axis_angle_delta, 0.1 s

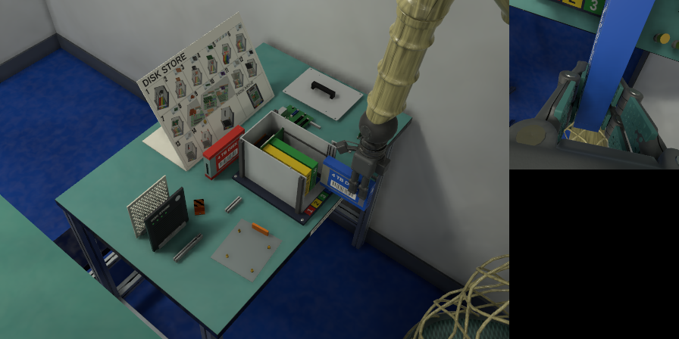R 503 -238 104, 0 0 -100, -55 -83 0, 26. Base. Camera 699 627 1187, 6 -63 -77, -99 -10 0

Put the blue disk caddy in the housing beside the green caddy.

position: 0.2 -0.4 -0.6; rotation: -0.54 -0.84 0.05 0.5; gripper: 0.0
base: 0.0 0.0 0.0
